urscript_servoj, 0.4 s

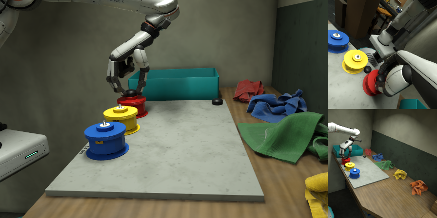R joints -40 34 69 -57 150 127, 452 320 901, 0 -1 -100, -85 -52 0, 30, tips 24 40 176, 33 89 177, 9 92 177, -15 61 79, -31 59 72. Torso joints 355. Base. Camera 898 -397 1095, -40 87 -30, 92 40 -5
servoj([-0.6909, 0.5941, 1.2025, -0.9937, 2.6203, 2.2134])
rq_move(199)
set_thumb([0.024, 0.040, 0.176])
set_index([0.033, 0.089, 0.177])
set_middle([0.009, 0.092, 0.177])
set_ring([-0.015, 0.061, 0.079])
set_little([-0.031, 0.059, 0.072])
set_torso([0.355])
set_base([0.000, 0.000, 0.0000])

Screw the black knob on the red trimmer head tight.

servoj([-0.5976, 0.5651, 1.2477, -0.6282, 2.4397, 2.7131])
rq_move(232)
set_thumb([0.030, 0.063, 0.169])
set_index([0.032, 0.080, 0.175])
set_middle([0.008, 0.074, 0.170])
set_base([0.000, 0.000, 0.0006])
